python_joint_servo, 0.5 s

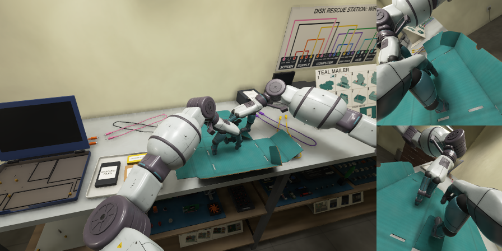R joints 112 30 -70 67 118 -68 -61, 882 -28 48, 1 27 -96, 2 96 27, 28, tips 24 24 134, 25 91 135, 9 55 93. L joints 105 33 -61 86 94 -76 -39, 803 46 22, 0 0 -100, -9 100 0, 59, tips 22 -4 153, 21 -112 154, 8 -54 93. Torso joints 285. Base. Camera 249 325 586, 80 -16 -58, -21 -98 -2
right.servo_j([1.956, 0.517, -1.215, 1.172, 2.060, -1.180, -1.065])
right.gripper.move(0.028)
right.move_thumb(0.024, 0.024, 0.134)
right.move_index(0.025, 0.091, 0.135)
right.move_middle(0.009, 0.055, 0.093)
left.servo_j([1.832, 0.582, -1.070, 1.504, 1.641, -1.319, -0.681])
left.gripper.move(0.059)
left.move_thumb(0.022, -0.004, 0.153)
left.move_index(0.021, -0.112, 0.154)
left.move_middle(0.008, -0.054, 0.093)
torso.move(0.285)
base.move(0.000, 0.000, 0.000)

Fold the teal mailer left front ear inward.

right.servo_j([2.004, 0.581, -1.193, 1.156, 2.106, -1.272, -1.083])
right.gripper.move(0.027)
right.move_thumb(0.024, 0.025, 0.133)
right.move_index(0.024, 0.091, 0.135)
left.servo_j([1.820, 0.568, -1.098, 1.483, 1.615, -1.321, -0.691])
left.gripper.move(0.062)
left.move_thumb(0.021, -0.004, 0.153)
left.move_index(0.023, -0.118, 0.154)
left.move_middle(0.008, -0.054, 0.092)
base.move(0.000, 0.000, 0.001)
